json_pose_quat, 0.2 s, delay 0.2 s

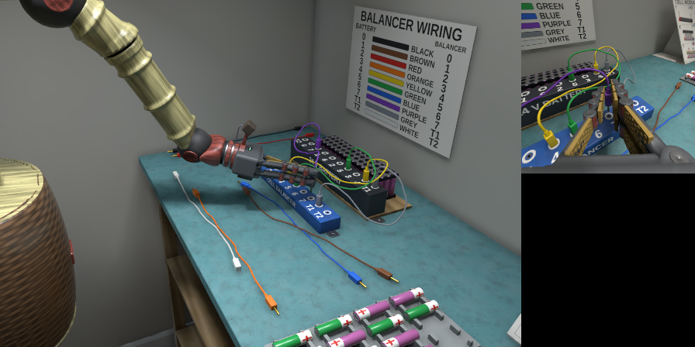R 740 -88 99, 84 -48 -24, -50 -87 0, 10. Base. Camera 239 -877 576, 38 80 -45, 90 -43 0
{"arm": {"position": [0.740, -0.088, 0.099], "rotation": [0.160, 0.762, -0.203, 0.594], "gripper": 0.010}, "base": [0.000, 0.000, 0.000]}

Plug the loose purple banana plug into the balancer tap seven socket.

{"arm": {"position": [0.741, -0.088, 0.095], "rotation": [0.160, 0.763, -0.202, 0.593], "gripper": 0.000}}
